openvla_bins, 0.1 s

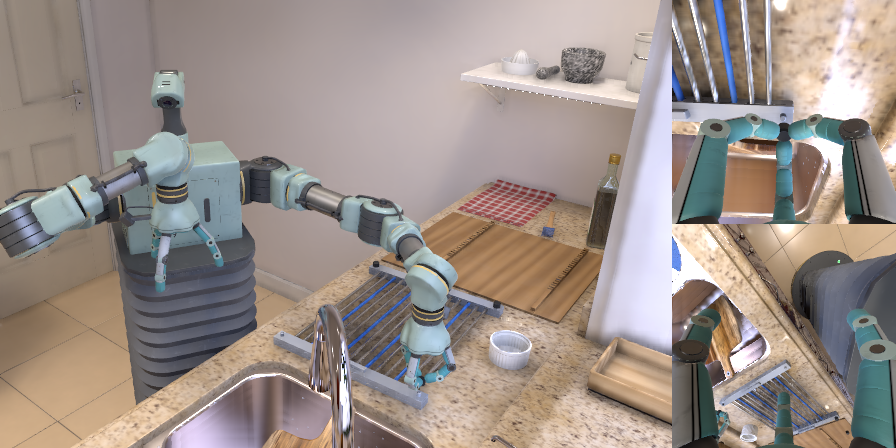R -322 85 1321, -3 91 42, 21 -41 89, 142, tips 0 -82 147, 71 41 147, -71 41 147. L 169 313 1287, -2 91 42, 100 4 -2, 12, tips 0 14 131, 12 -7 132, -13 -7 132. Base. Camera 1128, 2 -91 -42

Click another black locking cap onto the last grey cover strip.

128 128 128 128 128 128 255 128 128 128 128 128 128 128 128 128 128 131 129 128 128 128 0 128 128 128 128 128 128 128 128 128 128 128 128
